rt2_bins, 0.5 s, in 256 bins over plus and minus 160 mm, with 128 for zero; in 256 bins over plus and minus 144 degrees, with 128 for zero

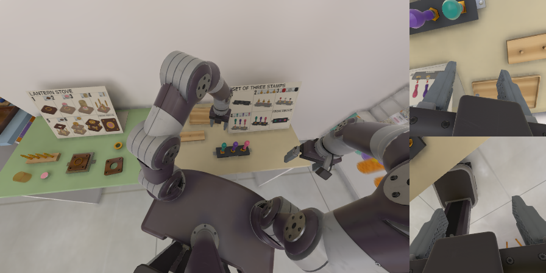R 296 -272 276, 1 0 -100, 0 -100 0, 94. L 425 91 180, 1 -1 -100, -4 100 -1, 60. Base. Camera 5 22 785, 47 17 -87, 33 -94 0

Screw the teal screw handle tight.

0 128 128 128 128 128 128 0 149 147 128 128 128 134 92 128 128 128
